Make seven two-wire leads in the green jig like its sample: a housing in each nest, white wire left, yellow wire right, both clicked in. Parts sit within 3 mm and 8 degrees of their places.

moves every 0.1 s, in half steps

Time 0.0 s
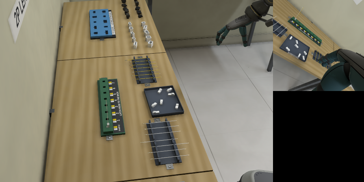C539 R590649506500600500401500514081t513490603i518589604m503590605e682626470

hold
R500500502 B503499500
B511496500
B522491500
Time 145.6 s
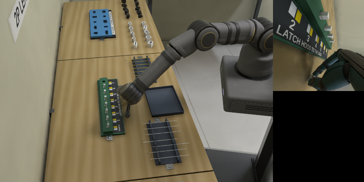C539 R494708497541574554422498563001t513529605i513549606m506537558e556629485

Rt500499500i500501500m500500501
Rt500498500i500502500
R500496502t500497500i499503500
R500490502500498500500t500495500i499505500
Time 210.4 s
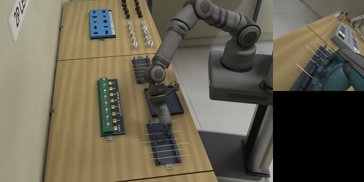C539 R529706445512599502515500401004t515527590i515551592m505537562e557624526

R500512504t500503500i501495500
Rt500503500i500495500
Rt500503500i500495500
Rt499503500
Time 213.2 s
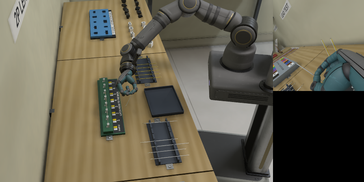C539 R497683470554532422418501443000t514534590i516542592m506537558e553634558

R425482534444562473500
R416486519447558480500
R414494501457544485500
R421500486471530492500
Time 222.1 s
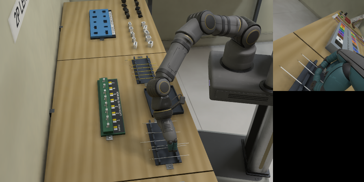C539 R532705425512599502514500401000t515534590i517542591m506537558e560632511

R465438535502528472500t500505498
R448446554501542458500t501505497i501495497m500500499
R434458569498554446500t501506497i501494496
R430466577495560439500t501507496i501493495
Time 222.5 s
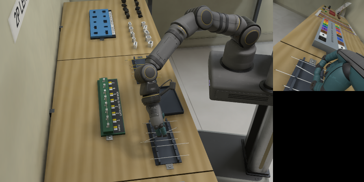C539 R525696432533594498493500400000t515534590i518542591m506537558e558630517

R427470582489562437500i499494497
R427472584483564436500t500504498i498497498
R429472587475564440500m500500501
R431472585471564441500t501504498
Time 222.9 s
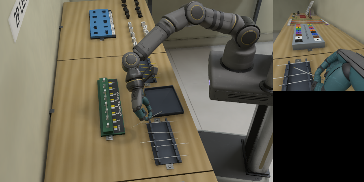C539 R512689447561572467452501412000t513534590i516542592m506537558e553631530

R433474585464564445500i501496497
R435474585460564449500
R435476587456564452500
R437474587453564458500
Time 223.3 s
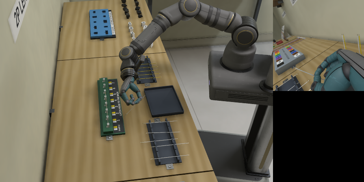C539 R501684460559541430423501436000t513534590i516542592m506537558e551633548

R435476583449564462500e508536605
R432476577444562467500e510552597
R421482562444560473500
R412488545447556480500
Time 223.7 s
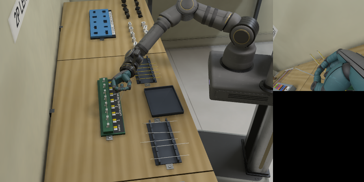C539 R490679471536509407407502464000t513534590i516542592m506537558e553641564

R410496519459546485500
R418502499471532492500
R439504485
R461504483
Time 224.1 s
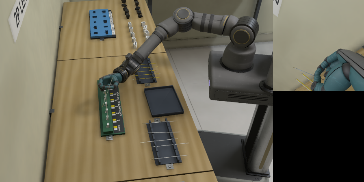C539 R475678473516488402401503484000t513534590i516542592m506537558e551654564

R481500488498502500500
hold
hold
hold
hold
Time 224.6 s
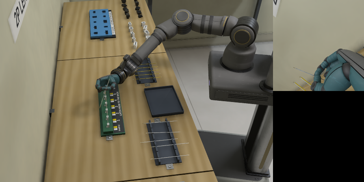C539 R472679471515487402401503485000t513534590i516542592m506537558e550655561

R500490500
R500482500
R500472500
R502468502
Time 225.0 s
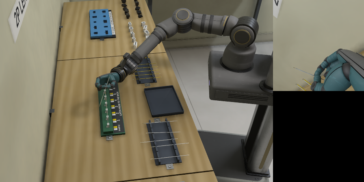C539 R472676471515487402401503485000t513534590i516542592m506537558e550653562

R506472506
R513482511
R528488522
R542488531
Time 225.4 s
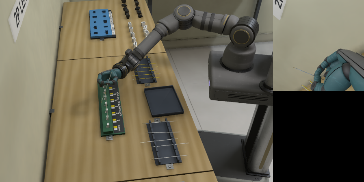C539 R475673473514487402401503485000t513534590i516542592m506537558e551651565

R555490535506494500500
R560496527516486503500
R562508507531472509500
R561522485545460514500
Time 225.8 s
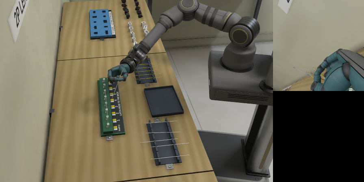C539 R486673476524499403403502476000t513534590i516542592m506537558e556644572

R563530469557450519500
R565534459562444523500
R568536455562442531500
R570538453561442537500
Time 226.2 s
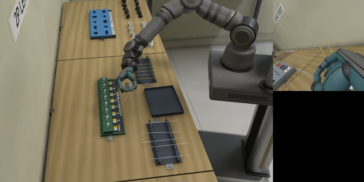C539 R498681470550536421415503447000t513534590i516542592m506537558e555630560

R572538454557442541500
R572538454554442546500
R574538454550440550500
R576540452546440554500
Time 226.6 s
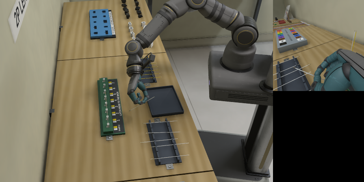C539 R509688463557567453434504425000t513534590i516542592m506537558e556623546

R578540452540440557500
R578542454535442559500
R576540456529444561500
R569538461524448556500
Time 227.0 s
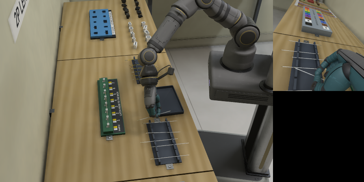C539 R523697455536593492466505406000t513534590i516542592m506537558e560617535

R554532472515460543500
R537528483508474529500
R519526493503486516500
R508528497
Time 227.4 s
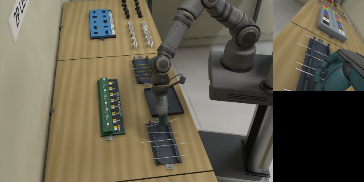C539 R528703452520598501480505402000t513534590i516542592m506537558e563614531

R502528500
R500528502t501503499i500497498
R500522502t500501500i500499500
R500516502t500499500i500501500
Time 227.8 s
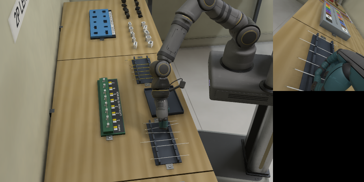C539 R529707452519598501480505402000t513534590i516542592m506537558e561617530

R500508502t500498500
Ri500502500
Rt500497500i500503500
R500498502t500493500i499508500m500500501
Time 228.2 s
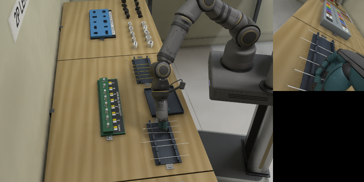C539 R529708452519598501480505402000t513532590i516544592m506537558e561617530

R500490502t501490501i499508500m500500502
R500480502t502490501m500500503
R500472502t501497500
R500470502t501502500m500500502
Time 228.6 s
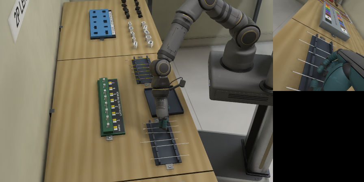C539 R529705452519598501480505402009t514523590i515552592m506537561e562616530

R500478502
hold
hold
Rt500501500
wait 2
R501498488500498500500
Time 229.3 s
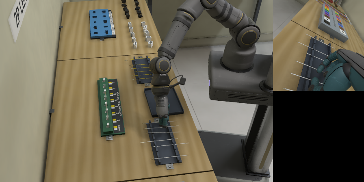C539 R529703452519598501480505402006t515526591i515552592m506537562e563615531

R504496470500492502500
R509494439498484504500
R513492411498476506500
R517488389496470506500
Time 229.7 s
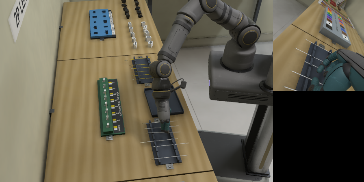C539 R530702444517598502488504401006t515526591i515552592m506537562e562618525

R518488379495468508500
R518488379493468507500
R517490387493470507500
R513490411494476506500
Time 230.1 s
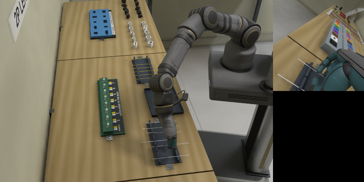C539 R532701423513599503507502400006t515526591i515552592m506537562e561629510

R509492439496484504500
R505494468498492502500
hold
R500498498
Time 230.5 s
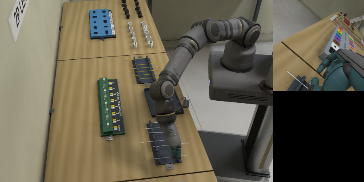C539 R533700415512599502514501401006t515526591i515552592m506537562e563636503

hold
hold
R500508506
R501520512
R503536518
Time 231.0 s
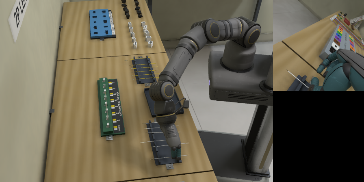C539 R533701415511599502514500401006t515526591i515552592m506537562e563636504

R502544520t500502500i500497500
R503540516500498500500t500504500i500495500
R501526510t500504500i500495500
R502512504t500504500i501495500
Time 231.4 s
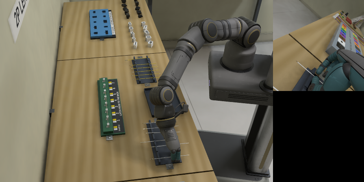C539 R534708418511599502515500401000t515529590i515548592m506537562e561637505

Ri501495500
Ri501495500
R502504502500500500500t499502501
Rt500504500i500498500
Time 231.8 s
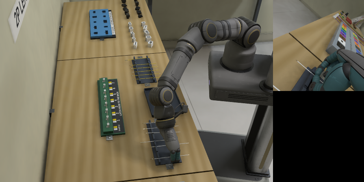C539 R533708418511599502515500401000t515532591i516543591m506537562e561637505

Rt500505500
Rt500501499
Rt501502498i501496498m500500499
Rt501504497i501495497m500500497
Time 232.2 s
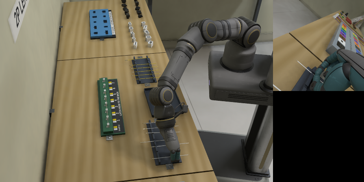C539 R533708418511599502515500401000t515533591i516543592m506537562e561637506

R502500502t501506496i501493496
R504490502t502511494i502490494m500500497
R502476504t502514491i502486490m500500497
R495454510500506494500t502515490
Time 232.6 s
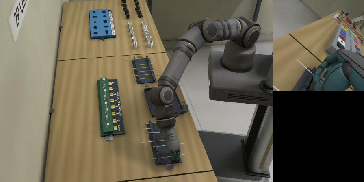C539 R534707418511599502515500401000t515533591i516543592m506537558e561637506

R482438521501514486500t502511493i502489493m500500497
R465438541502528472500t501507496i501493496
R447446560501542458500t500504498i500496498m500500498
R434458577498554446500
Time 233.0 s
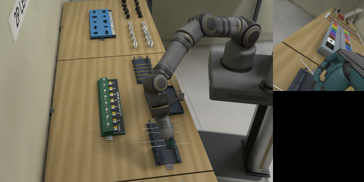C539 R529697423525597500501500400000t515533591i516542592m506537555e560633510

R425466586493560439500m500500501
R424470592487562437500
R424472594483564436500
R426472594477564438500
